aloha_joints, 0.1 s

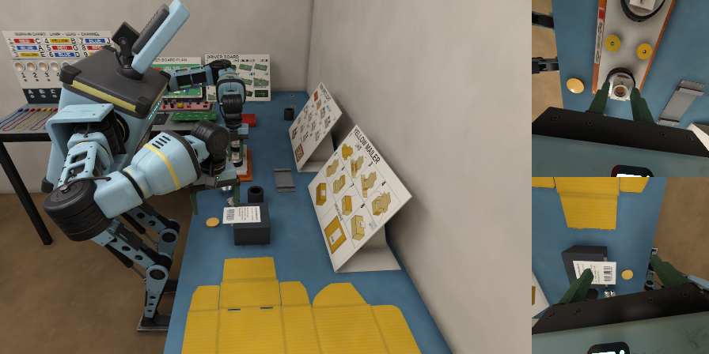R joints 119 79 -78 121 -83 102 -63, 398 -394 168, -1 -1 -100, -96 -27 1, 102. L joints 124 20 -98 107 -86 83 -5, 440 36 94, 1 0 -100, 100 -1 1, 37. Torso joints 403. Base. Camera 485 -1066 700, 6 83 -55, 100 -7 1
[2.156, 0.353, -1.703, 1.859, -1.502, 1.448, -0.089, 0.33, 2.068, 1.376, -1.366, 2.103, -1.448, 1.777, -1.100, 0.92, 0.403, 0.000, 0.000, 0.000]

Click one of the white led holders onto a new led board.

[2.157, 0.352, -1.704, 1.859, -1.501, 1.449, -0.089, 0.38, 2.068, 1.376, -1.366, 2.104, -1.448, 1.777, -1.100, 0.92, 0.402, 0.000, 0.000, 0.000]
